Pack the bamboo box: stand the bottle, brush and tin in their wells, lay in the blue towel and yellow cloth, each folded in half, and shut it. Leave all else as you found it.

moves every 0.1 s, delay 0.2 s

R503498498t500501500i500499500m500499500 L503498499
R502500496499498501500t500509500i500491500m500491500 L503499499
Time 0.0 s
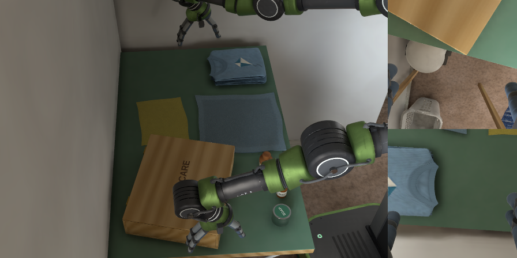C548 R506790623500600500403500477126t500425646i512574647m488574647e564719578 L516806422501600500597500523126t500575645i512426647m488426647e577711423

R500503493498494501500t500512500i500488500m500488500 L502500499e509527501
R497509485496486503500t500511500i500489500m500489500 Le510529501
R493514477494478504500t500510499i500490499m500490499
R492520466493472507500t500511500i500489500m500489500 L497505497494503505500e511528506
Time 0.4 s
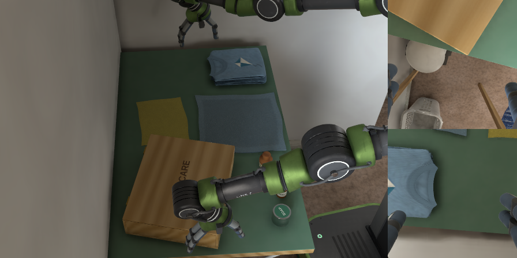C548 R505792620499600497405498468107t500437646i512561647m488561647e565721577 L516807422501600500597499523126t500575645i512426647m488426647e578717423

R492522458493468511500t500511500i500489500m500489500 L490513493485507512500e522548514
R496522449494469514500t500512500i500488500m500488500 L489520491478511520500e539574520
R502519442495471517500t500511500i500489500m500489500 L492519491475512525500e550581522
R510513436497477520500t500511500i500489500m500489500 L499513493476511527500
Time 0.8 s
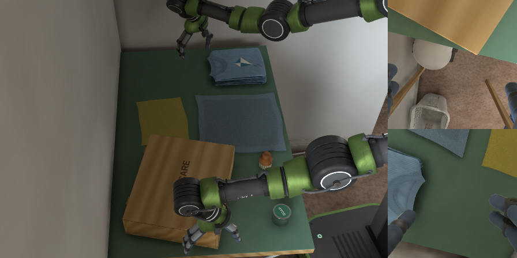C548 R502799609491599488420486441083t500449646i512549647m488549647e572740569 L512811420490599487598512516126t500575645i512426647m488426647e585732426

R517508433498483521500t500511500i500488500m500488500 L506507497478509528500
R522503432499489521500t500512500i500488500m500488500 L516500501481506527500
R524499432498494519500t500504500i500498500m500498500 L524495505485503526500
R526498433498497518500t500508498i500494499m500494499 L532491508489501524500
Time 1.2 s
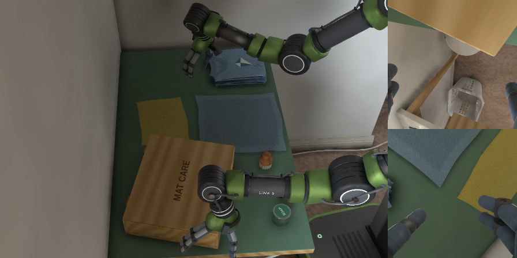C548 R506803584470594481443467425053t500464646i512534647m488534647e590762555 L513814418456582464589546497126t500575645i512426647m488426647e606757432

R528496433497500516500t500504500i500495500m500495500 L537489510492500522500
R529496434496502515500t500508499i500493499m500493499 L541488511495499520500
R530495434495503513500t500517496i500486497m500486497 L544488513497498519500
R530495435494504512500t500504499i500497499m500497499 L545489513499497518500
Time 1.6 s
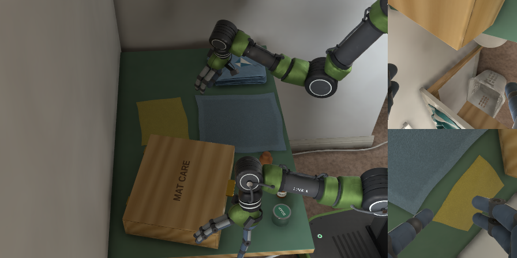C548 R515802562453586478450454427041t500471645i512529646m488529646e610774544 L525810421438565457575566492126t500575645i512426647m488426647e629771434

R531494435494505510500t500496501i500502501m500502501 L546490514500496518500
R530494435493505509500 L546490514500496518500
R530495435493506508500 L547491515501496518500
R530496435492506508500 L548491515501497518500
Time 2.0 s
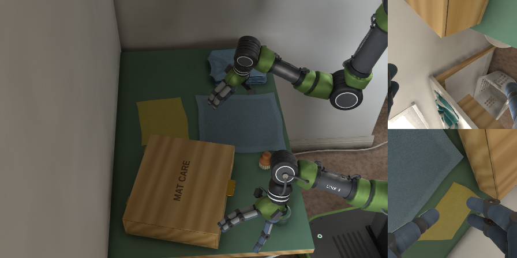C548 R524800543443579476452445432038t500472645i512527646m488527646e627778537 L538807425428553454562578494126t500575645i512426647m488426647e650778433

R529496434492506507500 L548492515502497517500
R528497434492506505500 L548492515503497517500
R527498434492506504500 L548492516504497517500
R525500434491506503500 L547493516505497518500
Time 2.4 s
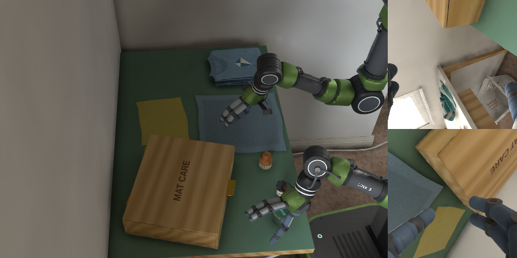C548 R533799521435572475452436441041t500470645i512529647m488529647e640780536 L554804431421538452545589497126t500575645i512426647m488426647e669780428

R524502433490506503500 L547493517506498518500
R522503432490506502500 L548494517507498517500
R521505432490506502500 L548494518508499517500
R519507432490505501500 L548495519509499517500
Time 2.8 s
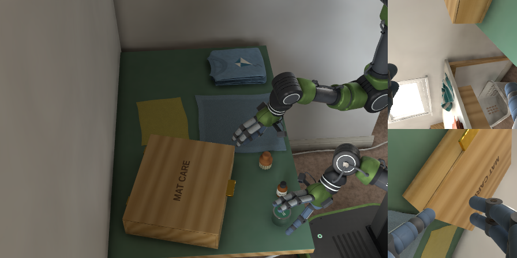C548 R541799499431567473450428451041t500470645i512529647m488529647e645780538 L569801437416525451526596504126t500575645i512426647m488426647e685777418

R518509432490505501500 L547495519510500517500
R517510432490506501500 L546496520512501517500
R516511431490506501500 L546496520513502517500
R515510434490506501500 L546497521515503517500
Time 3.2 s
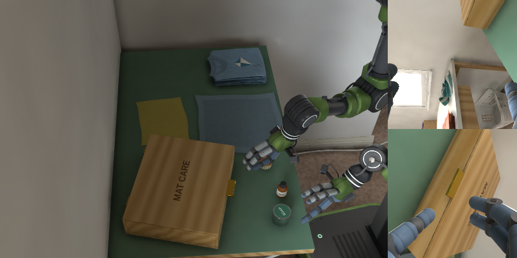C548 R548802473427562471448422465041t500470645i512529647m488529647e643780537 L587799444412512454504598517126t500575645i512426647m488426647e690773403

R515510438491505501500 L546497520515503517500
R512508449492505501500 L544498520516504517500
R509507462494503501500 L541498519515504516500
R505504477496502501500 L534498516513504513500
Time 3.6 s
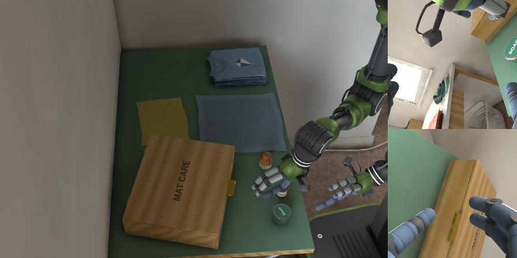C548 R553805453424558470447419476041t500470645i512529647m488529647e638779532 L601798451409502458486593534126t500575645i512426647m488426647e682769388

L525498512510503510500
R502500497499500500500 L516498507506502506500
L508499504503501503500
hold
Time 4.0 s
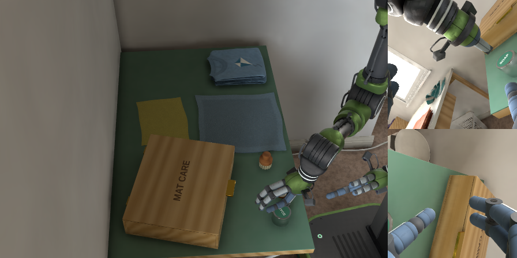C548 R554806449424557470447418478041t500470645i512529647m488529647e637779529 L609797455408496462478587545126t500575645i512426647m488426647e670768384

hold
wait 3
R501498502 L502499502
hold
hold
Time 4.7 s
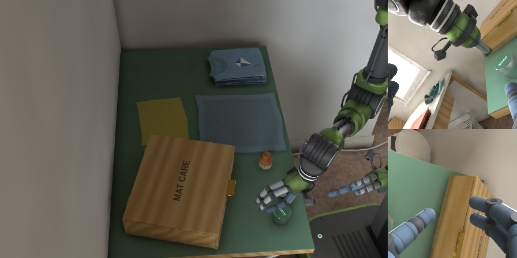C548 R554806449424557470447418478041t500470645i512529647m488529647e637779530 L610797455408496462477586545126t500575645i512426647m488426647e669768384

hold
hold
B501502495
B503508483
B505517467
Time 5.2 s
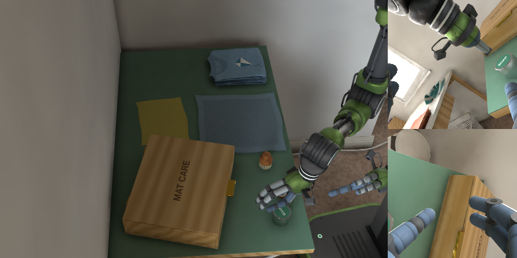C548 R553806450424557470447418479041t500470645i512529647m488529647e637779530 L610797455407496463478586545126t500575645i512426647m488426647e668768384

B508525451
B511531439
B513535430
B514537427
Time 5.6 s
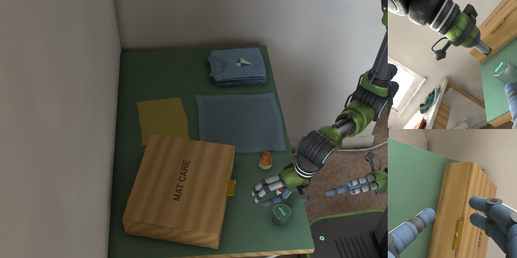C548 R549806456421557479445418486041t500470645i512529647m488529647e641779525 L605797455404496474483586548126t500575645i512426647m488426647e654768376

B513537427
B512534433
B510528442
B508521456
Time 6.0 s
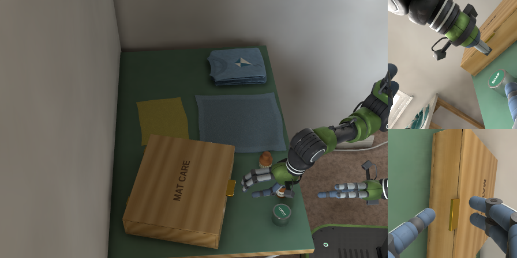C548 R542806466418557498443418498041t500470645i512529647m488529647e647779515 L596797453400496496495586551126t500575645i512426647m488426647e630768367

B505514472
B502506488
hold
hold
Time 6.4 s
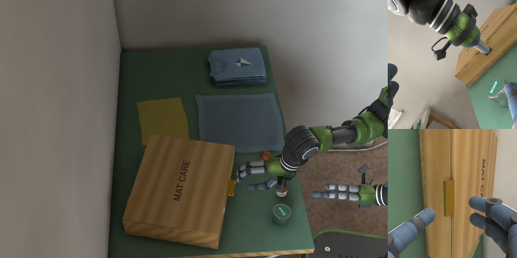C548 R540806471418557504443418502041t500470645i512529647m488529647e649779510 L594797453400496503498586551126t500575645i512426647m488426647e618768365

hold
hold
hold
hold
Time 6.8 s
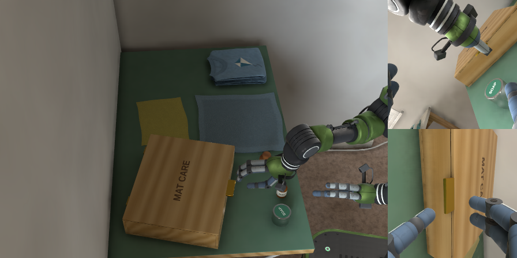C548 R540806471418557504443418502041t500470645i512529647m488529647e649779510 L594797454400496503498586551126t500575645i512426647m488426647e618768365

hold
hold
R498502501
R493506500
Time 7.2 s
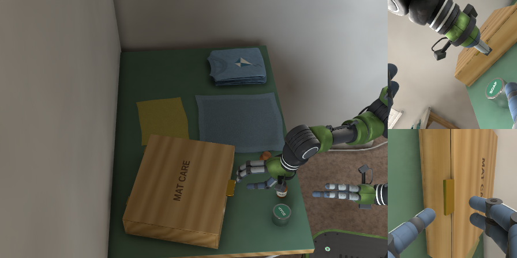C548 R540806471418557504443418502041t500470645i512529647m488529647e649779510 L594797453400496503498586551126t500575645i512426647m488426647e618768365

R486512500
R480516500
R477516501
R476512501
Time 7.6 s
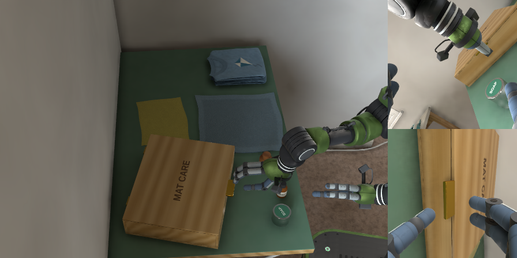C548 R536809471418557504443418502041t500470645i512529647m488529647e647779509 L594797453400496503498586551126t500575645i512426647m488426647e618768365

R480505502
R483498501
R489490501499499501500
R493481501
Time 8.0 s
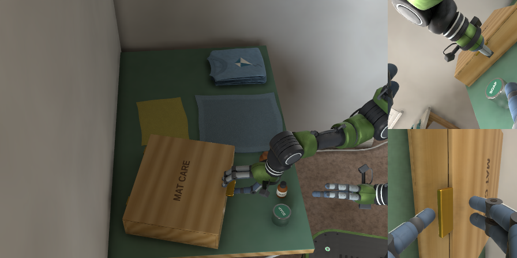C548 R528812471418557504443418502041t500470645i512529647m488529647e641778507 L594797453400496503498586551126t500575645i512426647m488426647e618768365

R496468502498499502500
R496457503497499503500
R494446504496499503500
R490440505496500504500t500502500
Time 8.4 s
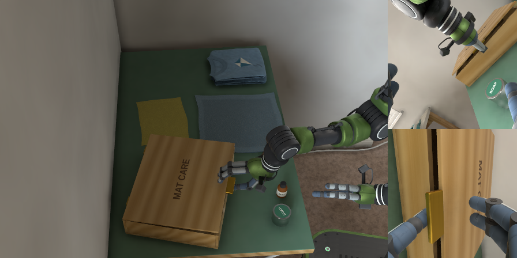C548 R526802472417555501445417504043t500468646i512529647m488529647e639778506 L594797453400496503498586551126t500575645i512426647m488426647e618768365

R484436505495500504500
R479436506495500504500t500503500
R472438507495500504500
R466441508495501504500
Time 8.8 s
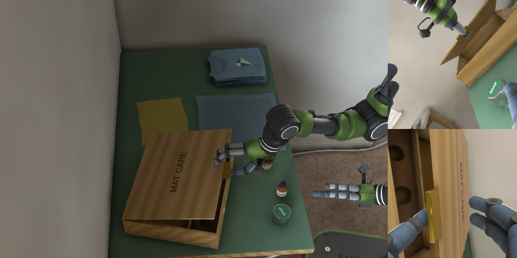C548 R520781473415552498448415508043t500469646i512529647m488529647e632776504 L594797453400496503498586551126t500575645i512426647m488426647e618768365

R459446509495502505500
R453451510495503505500t500503500
R448457510495503505500
R444461510494504504500t500502499
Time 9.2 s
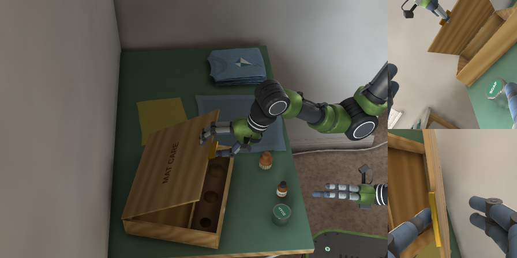C548 R506763476412548497453413514041t500470646i512529647m488529647e617770502 L594797453400496503498586551126t500575645i512426647m488426647e618768365

R441466510494504502500
R439470511494504499500
R439474511494503496500
R440478511494503493500
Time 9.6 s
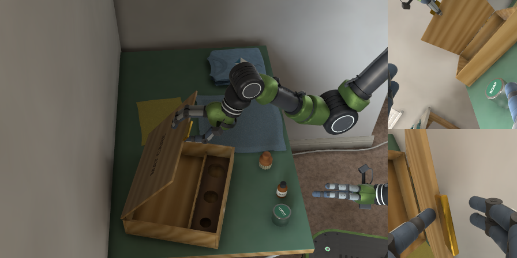C548 R489753478411546498455413521040t500471645i512529647m488529647e600760501 L594797453400496503498586551126t500575645i512426647m488426647e618768365

R445483511495503491500t500499500
R450488510496502491500
R459492509496502491500t500499501
R466494508497501492500
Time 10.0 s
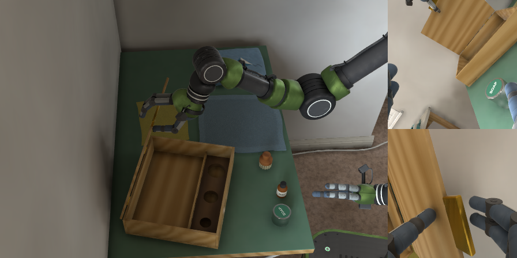C548 R469748482416554498448419528041t500471645i512529647m488529647e583743501 L594797453400496503498586551126t500575645i512426647m488426647e618768365

R474496506497501493500
R479497505498501494500
R484498504498501495500
R488498503498500496500
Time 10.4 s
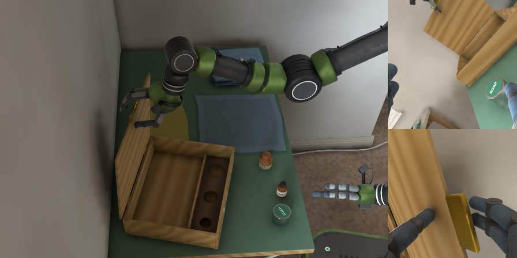C548 R458747484421561497441425531041t500470646i512529647m488529647e573728502 L594797453400496503498586551126t500575645i512426647m488426647e618768365

R494497503499500497500
R500493502499500498500
R504486503
R505477504
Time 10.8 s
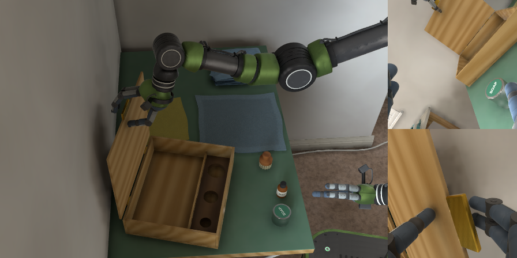C548 R455746484424565496438429532041t500470646i512529647m488529647e570721503 L594797453400496503498586551126t500575645i512426647m488426647e618768365

R504468506
R504463507
R503466507
R503472506
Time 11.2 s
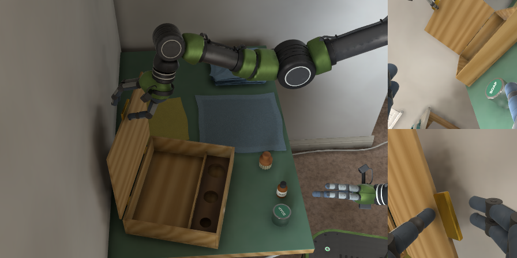C548 R456737486424565496438429533041t500470646i512529647m488529647e568718504 L594797453400496503498586551126t500575645i512426647m488426647e618768365

R502484504
R502492502
hold
hold
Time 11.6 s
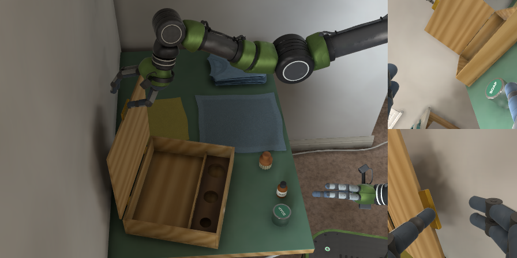C548 R456730487424565496438429533041t500470646i512529647m488529647e567715504 L594797453400496503498586551126t500575645i512426647m488426647e618768365

hold
R505502505499504500500 L500500502500499498500t500492500i500509500m500509500
R510506511497508499500 L499501504501498494500t500488500i500512500m500512500
R518513522494517498500 L497502508502495488500t500489500i500511500m500511500
R525518531491524497500 L495503511502493483500t500489499i500511499m500511499
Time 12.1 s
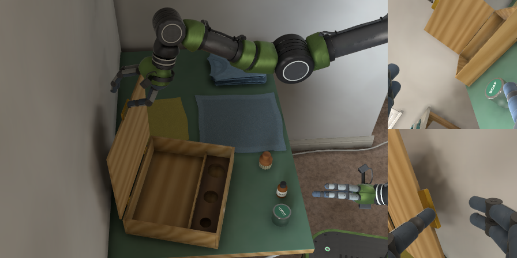C548 R458731489424565499439430537041t500470646i512529647m488529647e568717504 L593797454400499502500586551113t500566646i512436647m488436647e619769365

R532524540489531497500 L492504514503492479500t500489500i500511500m500511500
R537526545487534496500 L491505516503491477500t500489500i500511500m500511500
R540528548486536496500 L490505516504491475500t500488500i500512500m500512500
R541529549486536496500 L489505516505491475500t500489500i500512500m500512500
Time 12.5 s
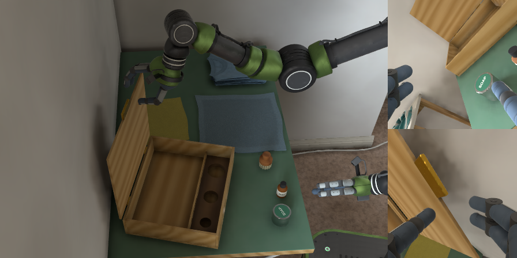C548 R468739502429569516454439564041t500470646i512529647m488529647e574730508 L591799458403523492516582555088t500553646i512448647m488448647e628771367

R541529549486536496500 L488505515506492475500t500489500i500512500m500512500
R541529548486536495500 L488505515506493476500t500488500i500512500m500512500
R541529548486536495500 L488505515506493477500t500488500i500512500m500512500
R541529547486535495500 L488505514506494477500t500497500i500503500m500503500
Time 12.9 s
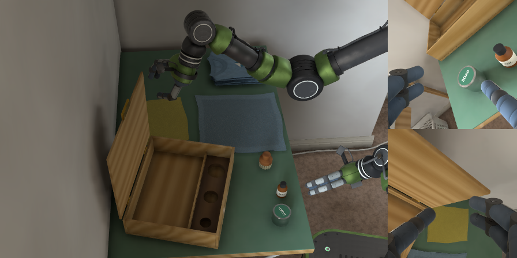C548 R480748517441575529480451585041t500470646i512529647m488529647e582744515 L587802462413548487530573561064t500541646i512461647m488461647e638774374

R541529548485535496500 L488505513506494478500t500488498i500509499m500509499
R541529548485535496500 L488504512507494478500t500498500i500502500m500502500
R541529548485534496500 L488503512508494478500t500488497i500509498m500509498
R542530548485534496500 L488503512509495479500t500501500i500499500m500499500
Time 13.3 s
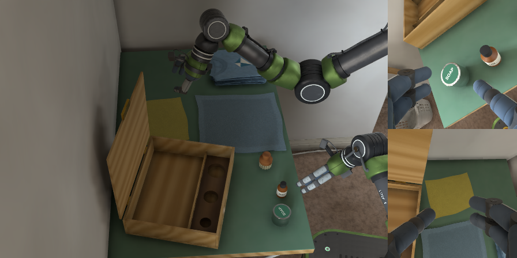C548 R493758533459584536514467593041t500470646i512529647m488529647e591753522 L583804467430569485543559569044t500531645i512469646m488469646e643777384

R542530548484534497500 L488503512509495480500i500499500m500499500
R542530547484534497500 L488503511509495480500i500497501m500497501
R541530547484534497500 L488503511509494481500t500502501
R541530548485533497500 L488504511509494481500t500501501
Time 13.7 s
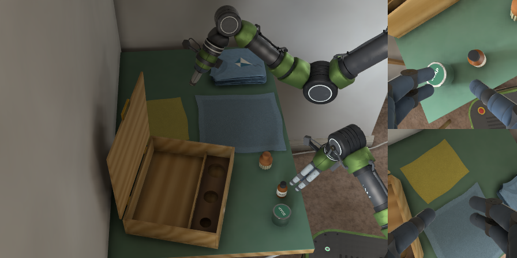C548 R509770552479592532553484583041t500470646i512529647m488529647e600760528 L579806471452587490551537578045t500531645i512469646m488469646e643779394

R541530548485533497500 L489505511508494482500
R542530548485533497500 L489505511507494482500
R542530548485533498500 L489505511506493482500
R542530547485533498500 L488505512505493482500
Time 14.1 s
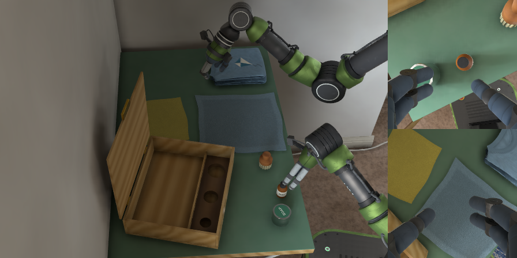C548 R523781568492598520581494559041t500470646i512529647m488529647e610765534 L575808475472596496551518584046t500532646i512469647m488469647e639779402

R540528545486532498500 L489505511504494483500
R537526540487529498500 L490504510504495484500
R529520532490523499500 L492503507503496488500
R521514522493516499500 L495502504502497491500
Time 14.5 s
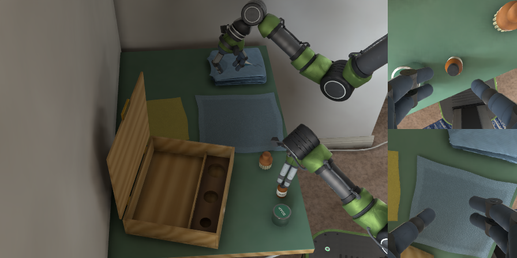C548 R536790583499600505596500527041t500470646i512529647m488529647e618768539 L572810479492600500547504588046t500532646i512469647m488469647e631779409

R512507511 L497501502
R506502504499504500500
hold
L501500499
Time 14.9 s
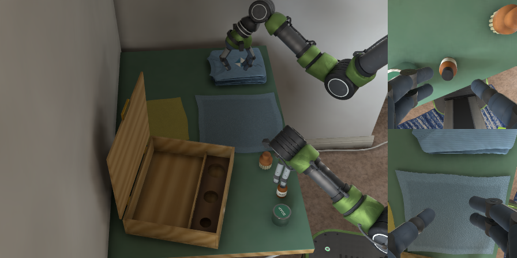C548 R540793587500600500599500517041t500470646i512529647m488529647e621769541 L571810480498600501546500589046t500532646i512469647m488469647e628779412

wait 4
R500499498 L501499498
hold
hold
R501499498
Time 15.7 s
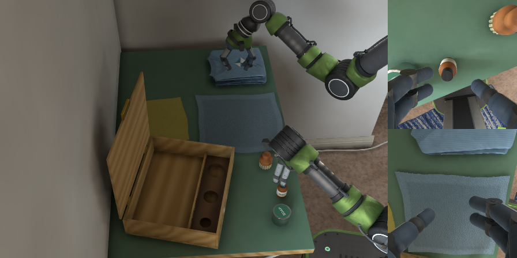C548 R540793587500600500599500516041t500470646i512529647m488529647e622769541 L571811480498600501546501589046t500532646i512469647m488469647e628779412

hold
hold
L501506497500499500500
L501513495
L501524494500498500500
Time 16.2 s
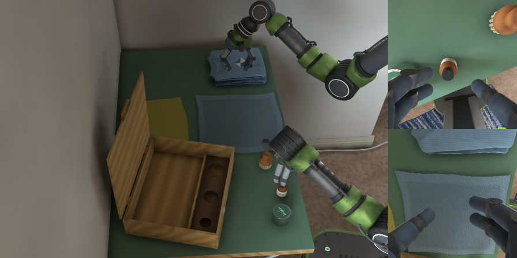C548 R540793586500600500599500516041t500470646i512529647m488529647e622769541 L571811480498600501545501589046t500532646i512469647m488469647e628779411

L501531494501498500500
L501532496
L501529497
L500520498
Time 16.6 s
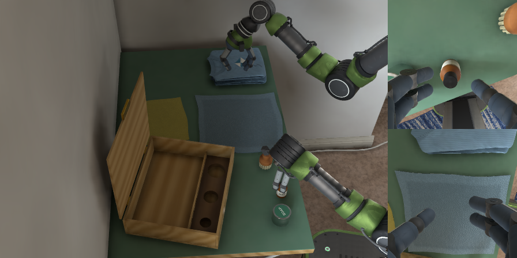C548 R540793586500600500599500516041t500470646i512529647m488529647e622769541 L571820479498600501544500590046t500532646i512469647m488469647e631779409

L500513499
hold
L501502499
hold
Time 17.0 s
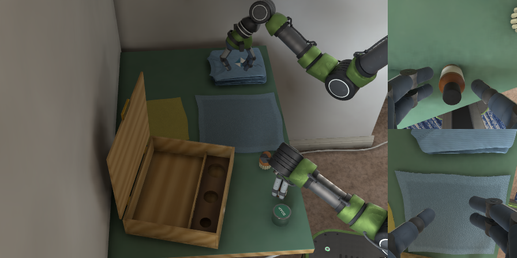C548 R540793586500600500599500516041t500470646i512529647m488529647e622769541 L571826479498600501544500590046t500532646i512469647m488469647e632780408

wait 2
Lt500495500i500505500m500505500
hold
Lt500495500i500505500m500505500
Lt500495500i500505500m500505500
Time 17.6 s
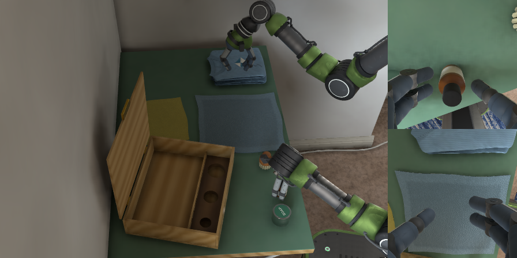C548 R540793586500600500599500516041t500470646i512529647m488529647e622769541 L571826478498600501544500590042t500530646i512471647m488471647e632780408

Lt500495500i500505500m500505500
Lt500495500i500505500m500505500
Lt500495500i500505500m500505500
Lt500494500i500505500m500505500
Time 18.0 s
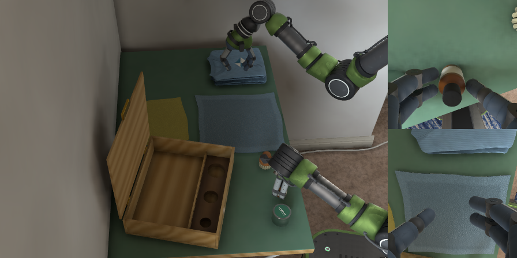C548 R540793586500600500599500516041t500470646i512529647m488529647e622769541 L571826478498600501544500590029t500523646i512478647m488478647e632780408

Lt500499500i500505500m500501500
Lt500496498i500502499m500503499
Lt500492497i500505498m500506498
Lt500487495i500507497m500508497
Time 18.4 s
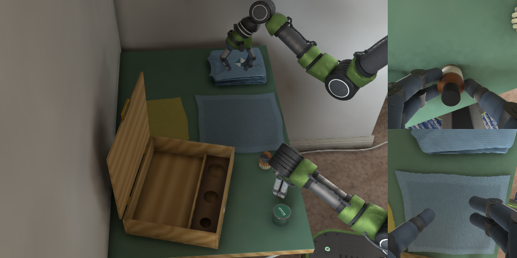C548 R540793586500600500599500516041t500470646i512529647m488529647e622769541 L571826478498600501544500590025t500522646i512480647m488479647e632780408

L500497499t500489496i500508497m500508497
L501493499t500489496m500509497
L498485498t500490497
L495476497i500509498
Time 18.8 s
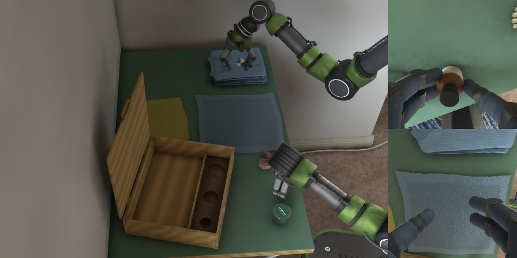C548 R540793586500600500599500516041t500470646i512529647m488529647e622769541 L571825478498600501544500590023t500520645i512480646m488479646e632780408

L486469493500499500500
L475464488500497500500
L464461482500496500500
L457460478500496500500
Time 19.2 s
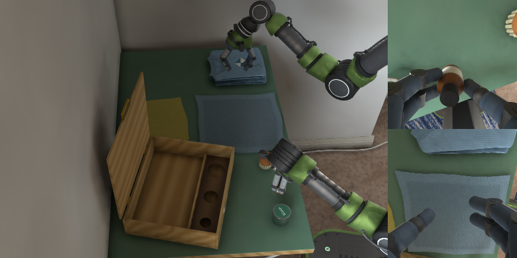C548 R540793586500600500599500516041t500470646i512529647m488529647e622769541 L566815476498600501542500591023t500520645i512480647m488479646e629779410

L452462476499496500500
L450465475499495500500
L448472474499494500500
L446480473500492500500
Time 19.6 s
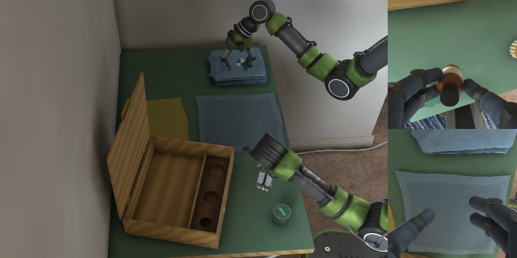C548 R540793586500600500599500516041t500470646i512529647m488529647e622769541 L550803468498600501537500593023t500520645i512480647m488479646e618778415

L443488472500492500500
L441493471500491500500
L441496470500492501500
L441498470500492501500
